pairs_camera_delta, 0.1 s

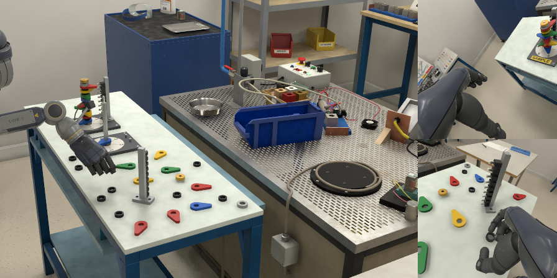R -312 97 1786, 27 72 64, 70 31 -64, 19, tips 17 22 107, 17 70 108, 6 44 74, -10 40 66, -21 39 60. L -737 -258 1853, -2 91 41, 5 41 -91, 96, tips 15 12 123, 21 -106 124, 4 -106 125, -13 -107 122, -28 -104 102. Base. Camera 886, 2 -91 -41

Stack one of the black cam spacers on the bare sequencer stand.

R: position x=+17 y=+22 z=-45 rotation rx=-0.4 ry=+5.7 rz=+2.5 grip=-2 thumb thumb_x=+0 thumb_y=+1 thumb_z=-1 index index_x=+0 index_y=+0 index_z=-1 middle middle_x=+0 middle_y=+0 middle_z=+0 ring ring_x=+0 ring_y=+0 ring_z=-1 little little_x=+0 little_y=+0 little_z=-1 | L: position x=+0 y=+0 z=+0 rotation rx=+0.1 ry=+0.0 rz=+0.0 | base forward=+0 left=+0 turn_left=+0.0
